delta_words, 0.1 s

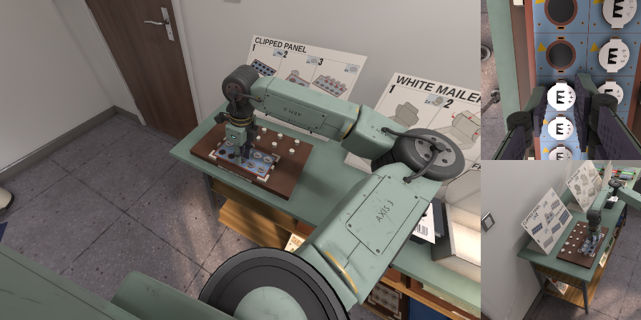R 2 463 404, 0 100 0, 51 0 86, 25. Base. Camera 517, 0 77 64, 100 0 0

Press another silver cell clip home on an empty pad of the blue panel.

R down 4 near 1 tipaway 0 open 15 B500500500
